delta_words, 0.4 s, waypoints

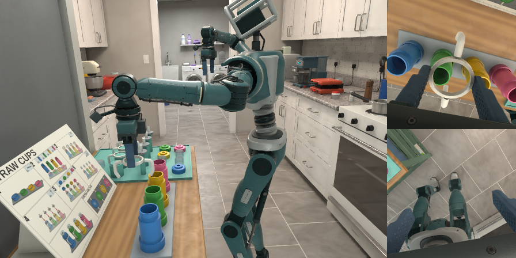R 79 151 1527, 0 100 0, 39 0 92, 110. L -185 306 706, 0 100 0, -8 0 100, 59. Base. Camera 522, -1 30 95, 100 3 0

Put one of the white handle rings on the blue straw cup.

R right 0 L right 43 down 29 near 85 ccw 1 close 15 B500500500
